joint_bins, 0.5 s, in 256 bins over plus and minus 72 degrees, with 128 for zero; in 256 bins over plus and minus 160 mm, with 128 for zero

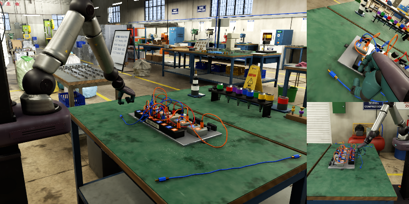R joints -17 38 9 110 50 -10 -28, 537 234 101, -1 22 -98, 100 5 0, 9, tips 18 30 106, 17 64 108, 7 43 74, -10 40 66, -22 40 59. Torso joints 723. Base. Camera -91 -1014 510, 53 80 -27, 84 -55 0

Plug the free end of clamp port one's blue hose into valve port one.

137 152 147 124 112 100 154 25 128 128 128 128 128 128 128 128 128 128 128 128 128 128 128 128 128 128 128
